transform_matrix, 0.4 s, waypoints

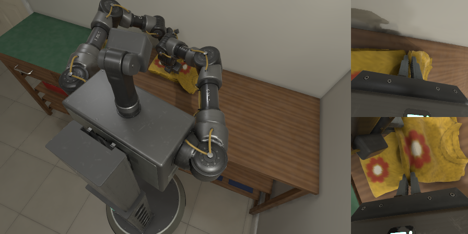R 573 166 80, 47 9 -88, -2 -99 -11, 8. L 709 169 80, 47 -37 -80, -2 -91 41, 8. Base. Camera -179 -276 942, 47 26 -84, 54 -84 4
right matrix: 0.882 -0.016 0.471 0.573 -0.065 -0.994 0.087 0.166 0.467 -0.107 -0.878 0.080; gripper: 0.008
left matrix: 0.884 -0.019 0.467 0.709 0.177 -0.912 -0.371 0.169 0.433 0.411 -0.803 0.080; gripper: 0.008
base: 0.000 0.000 0.000

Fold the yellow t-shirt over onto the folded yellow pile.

right matrix: 0.882 -0.016 0.471 0.573 -0.065 -0.994 0.087 0.164 0.467 -0.107 -0.878 0.081
left matrix: 0.884 -0.018 0.468 0.710 0.177 -0.912 -0.369 0.167 0.433 0.409 -0.803 0.080
base: 0.000 0.000 0.019
